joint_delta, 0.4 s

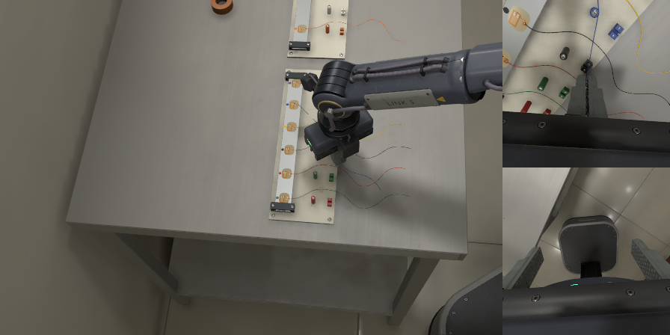R joints -41 32 -9 80 -12 80 36, 445 -12 1065, 0 0 -100, 0 -100 0, 110. L joints -26 54 -68 88 34 61 136, 497 337 877, -4 1 -100, -5 -100 0, 1. Torso joints 482. Camera 98 609 1898, 41 -11 -90, -48 -87 -12

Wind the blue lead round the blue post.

L515490520500483484427508
